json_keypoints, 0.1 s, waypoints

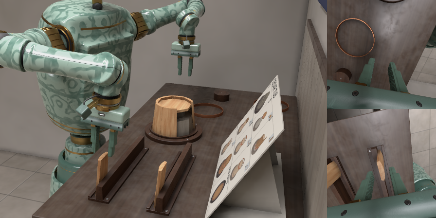R 471 -429 134, -10 -3 -99, -96 -26 11, 34. L 338 247 157, -1 -1 -100, -96 -26 1, 30. Base. Camera 1056 -1100 586, -48 80 -36, 85 52 2
{"right": {"points": [483.8, -426.1, 252.9, 497.1, -422.5, 130.7, 445.5, -436.3, 136.5]}, "left": {"points": [338.7, 247.5, 277.4, 313.4, 240.3, 157.6, 361.8, 253.5, 157.1]}, "base": [0.0, 0.0, 0.000]}

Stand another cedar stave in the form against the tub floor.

{"right": {"points": [481.8, -426.8, 240.4, 495.4, -423.3, 118.2, 443.7, -436.4, 123.9]}, "left": {"points": [338.8, 247.4, 277.4, 313.5, 240.2, 157.7, 361.9, 253.4, 157.2]}, "base": [-0.1, 0.0, 0.001]}
